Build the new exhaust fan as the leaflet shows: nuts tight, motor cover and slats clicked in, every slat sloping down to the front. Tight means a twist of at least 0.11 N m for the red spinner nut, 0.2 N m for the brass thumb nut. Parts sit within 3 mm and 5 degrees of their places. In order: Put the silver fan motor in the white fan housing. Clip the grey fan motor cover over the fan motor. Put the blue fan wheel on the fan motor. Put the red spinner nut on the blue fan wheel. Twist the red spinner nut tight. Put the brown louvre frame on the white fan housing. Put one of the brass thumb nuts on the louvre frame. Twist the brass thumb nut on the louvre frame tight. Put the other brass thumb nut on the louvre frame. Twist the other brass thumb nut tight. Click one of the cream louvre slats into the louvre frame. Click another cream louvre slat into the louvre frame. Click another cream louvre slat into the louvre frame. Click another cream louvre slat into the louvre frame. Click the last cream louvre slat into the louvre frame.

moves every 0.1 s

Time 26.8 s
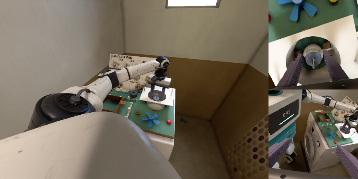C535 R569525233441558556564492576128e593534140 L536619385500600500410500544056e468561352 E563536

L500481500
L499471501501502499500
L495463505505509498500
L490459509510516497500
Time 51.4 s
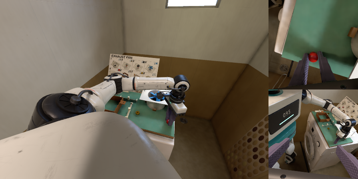C535 R569525233441558556564492576128e593534140 L548628344500600500481500598024e474566351 E563536

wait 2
L500497500
L500491500
L500480501
L500470502500498499500
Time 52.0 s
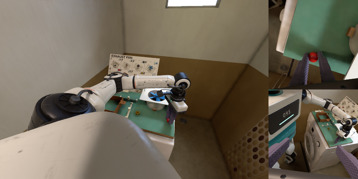C535 R569525233441558556564492576128e593534140 L548623344500600500481500598024e474565351 E563536

L500465505502492497500
L499465508505484495500
L498473514506474492500
L498484520507466489500
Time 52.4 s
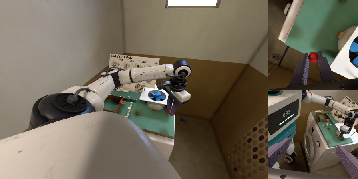C535 R569525233441558556564492576128e593534140 L548609348507599508458496591024e471560353 E563536

L498491522506461486500
L497494522504460485500
L496495522501460485500
L496495522498460486500
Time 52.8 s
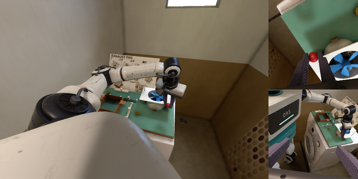C535 R569525233441558556564492576128e593534140 L547606358519596522414506551024e461558353 E563536

L495495521494460487500
L494496520492460489500
L494496520491460490500
L495496520491460490500
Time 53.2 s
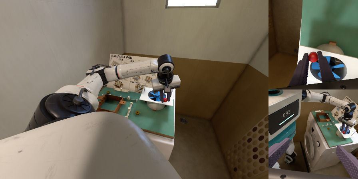C535 R569525233441558556564492576128e593534140 L544604367522594524403525492024e456557353 E563536

L494496520491460490500
L493496519490460491500
L493496519488459494500
L493497518486459497500
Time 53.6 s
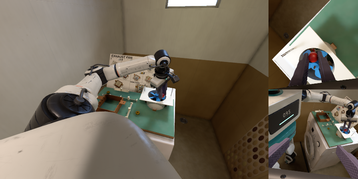C535 R569525233441558556564492576128e593534140 L541602376520595522430530435024e456558353 E563536

L492497517485459501500
L492496517485460503500
L492496515486463505500
L493497512488467506500
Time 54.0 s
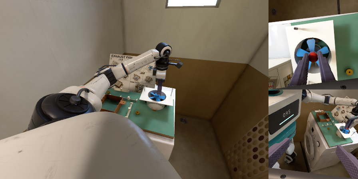C535 R569525233441558556564492576128e593534140 L538601383507599507481508402024e467559353 E563536

L495499509492476506500
L497501505496486504500
L499505502498493502500
L499508501
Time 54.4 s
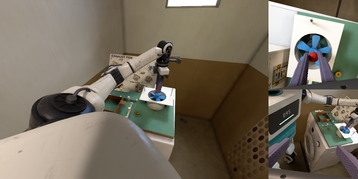C535 R569525233441558556564492576128e593534140 L536601385500600499506499400024e474559353 E563536

hold
L500502500
hold
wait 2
L500501500
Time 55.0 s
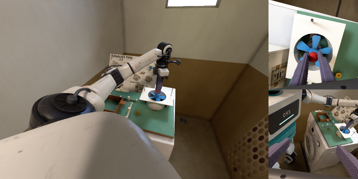C535 R569525233441558556564492576128e593534140 L536603385500600499506499400024e473559353 E563536

hold
L499502499
L499503499501500500500
L500503500
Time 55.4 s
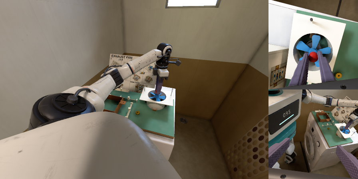C535 R569525233441558556564492576128e593534140 L536604385500600500506500400024e472560353 E563536

L500505500
L500507500
L500506500
L500504500
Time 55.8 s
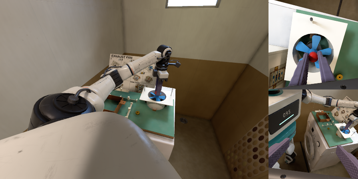C535 R569525233441558556564492576128e593534140 L536606385500600500506500400024e472561353 E563536

hold
hold
hold
L500501500499524500500
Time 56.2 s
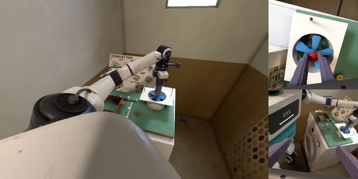C535 R569525233441558556564492576128e593534140 L536606385500600500502500400024e472561353 E563536

L500501500499549500500
L500502500500558500500
L500502500500557500500
L500502500500558500500
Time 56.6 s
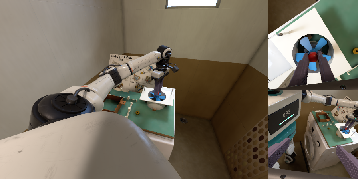C535 R569525233441558556564492576128e593534140 L536606385500600500426500433024e471559353 E563536

L500502500500558500500
L500502500500558499500
L500502501500558499500
L500502501500558500500
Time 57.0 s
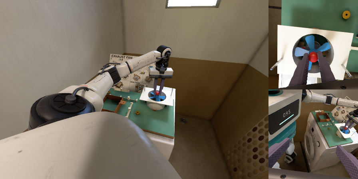C535 R569525233441558556564492576128e593534140 L536606385500600499401500514024e470557354 E563536

L501502501500558500500
L501502501500558499500
L500502501500558499500
L500502500500558500500
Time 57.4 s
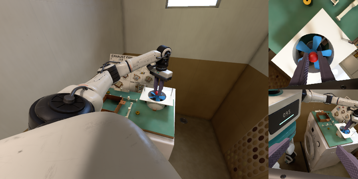C535 R569525233441558556564492576128e593534140 L536606385500600499447501585024e469555354 E563536

L500502500500558500500
L501502500500558499500
L501502500500558499500
L501502500500558500500
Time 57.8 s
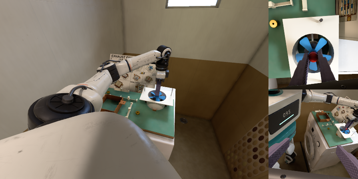C535 R569525233441558556564492576128e593534140 L536606385500600500531500595024e469554354 E563536

L501502500500558500500
L501502499500558500500
L501502499500558499500
L501502499500558499500
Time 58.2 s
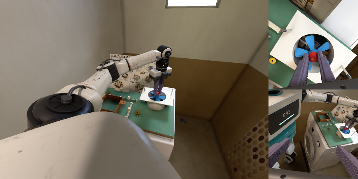C535 R569525233441558556564492576128e593534140 L536606385500600500593500538024e469553355 E563536

L501502499500558500500
L501502499500559500500
L501502499499559500500
L500502499499558500500
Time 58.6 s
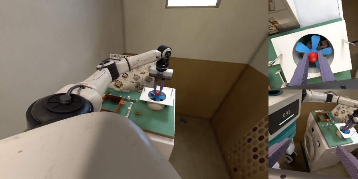C535 R569525233441558556564492576128e593534140 L536606385500600500588500453024e469552355 E563536

L500502499499554500500
L500502499499534500500
L500502499499512500500
hold
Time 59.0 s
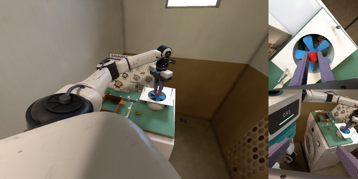C535 R569525233441558556564492576128e593534140 L536606385500600500562500421024e469551355 E563536

hold
L500502499500500500512
hold
hold
hold
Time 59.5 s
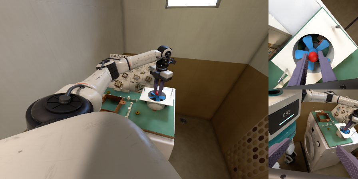C535 R569525233441558556564492576128e593534140 L536607385500600500561500421036e469551355 E563536

hold
hold
L500499500500496499500
L500500500500476500500
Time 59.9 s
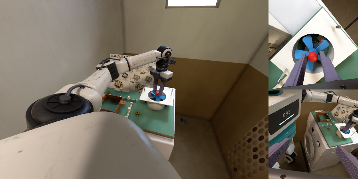C535 R569525233441558556564492576128e593534140 L536607385500600500563500423036e468551355 E563536

L500500500499455500500
L501500500499445500500
L500500500500443500500
L499500500500443501500
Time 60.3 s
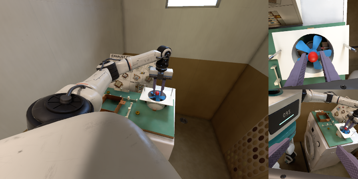C535 R569525233441558556564492576128e593534140 L536607385500600500599499487036e469552355 E563536

L499500500500443501500
L500500500500443500500
L500500500500443500500
L500500500500443500500
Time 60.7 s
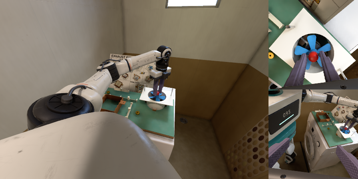C535 R569525233441558556564492576128e593534140 L536607385500600500574500567036e469553354 E563536

L500500500500443500500
L500500500500443500500
L500500500500444500500
L500500500500444500500
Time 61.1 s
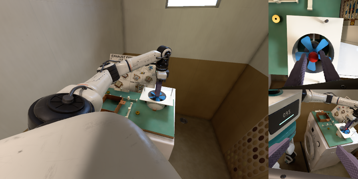C535 R569525233441558556564492576128e593534140 L536607385500600500499500600036e469554354 E563536

L500500499500443500500
L500500499500443500500
L501499500500443500500
L500500500500443500500
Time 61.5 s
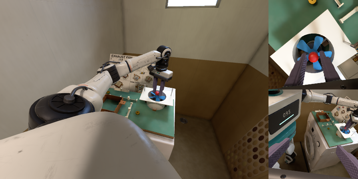C535 R569525233441558556564492576128e593534140 L536606385501600500423501564036e469555354 E563536

L500500500500443501500
L500500500499444501500
L500500500500444500500
L500500500500443500500
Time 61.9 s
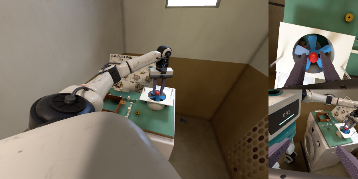C535 R569525233441558556564492576128e593534140 L536607385500600499401500485036e470557354 E563536

L500500500500447500464
L500500500500467500500
L500500500500488500500
hold
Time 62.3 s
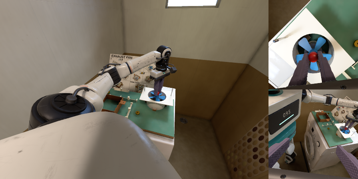C535 R569525233441558556564492576128e593534140 L536607385501600500422500438025e470557353 E563536

L500500500500504500500
L500500500500524500500
L500500500500545500500
L500500500500555500500
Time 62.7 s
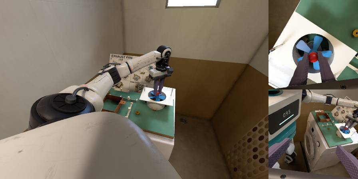C535 R569525233441558556564492576128e593534140 L536607385500600499405500468024e470557354 E563536

L500500500500557500500
L500500500500557499500
L500500500500557499500
L500500500500557499500
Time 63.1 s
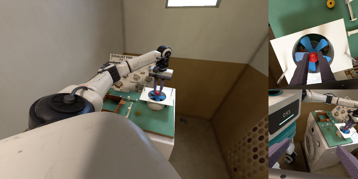C535 R569525233441558556564492576128e593534140 L536607385500600500414500551024e470555354 E563536

L501500500500557499500
L501500500500557499500
L501500500500557499500
L501500500500557500500
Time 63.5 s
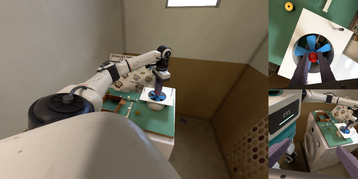C535 R569525233441558556564492576128e593534140 L536607385500600500482500598024e469554354 E563536

L501500500500557500500
L500500500499557500500
L500500500499557499500
L500500500499557499500
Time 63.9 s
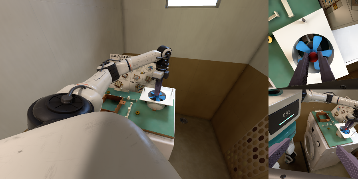C535 R569525233441558556564492576128e593534140 L536607385500600500563500578024e469553354 E563536

L501500499500557500500
L501500499500557500500
L500500499500557500500
L500500500500556500500
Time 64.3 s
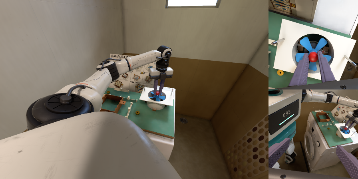C535 R569525233441558556564492576128e593534140 L536607385500600500600500503024e469552355 E563536

L500500500500556500500
L500500500499557500500
L500500499500553500500
L500500499500533500500
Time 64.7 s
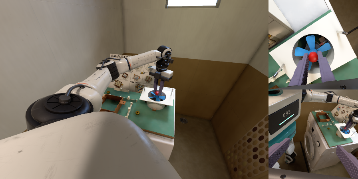C535 R569525233441558556564492576128e593534140 L536607385500600500570500429024e468551355 E563536

L500500499500512500500
hold
hold
L500500500499500500512
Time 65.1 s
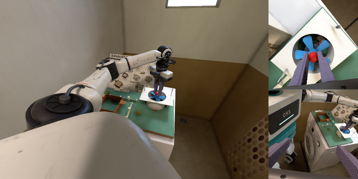C535 R569525233441558556564492576128e593534140 L536607385500600500562500422024e468551355 E563536

hold
hold
hold
hold
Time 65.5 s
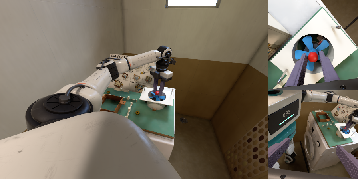C535 R569525233441558556564492576128e593534140 L536607385500600499562500421036e469551355 E563536

hold
L500500500500487500500
L500500500500464500500
L500500500500449500500
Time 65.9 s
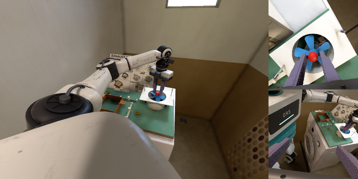C535 R569525233441558556564492576128e593534140 L536607385500600499579500439036e469551355 E563536

L500500500500444500500
L500500500500443500500
L499500500500443500500
L499500500500443500500
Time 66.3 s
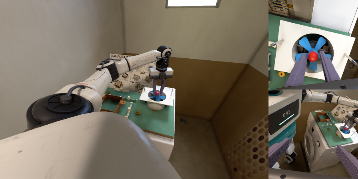C535 R569525233441558556564492576128e593534140 L536607385500600500598500519036e468552355 E563536

L500500500500443501500
L500500500499444500500
L500500500500444500500
L500500500500443500500
